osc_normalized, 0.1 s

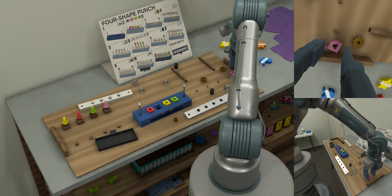R 469 -501 58, 12 -3 -99, 96 -25 13, 38. Base. Camera -482 761 1174, 60 -47 -65, -64 -77 -4

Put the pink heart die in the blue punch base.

[-0.001, -0.001, -0.044, -0.006, 0.002, -0.007, 0.15, 0.000, 0.000, 0.000]
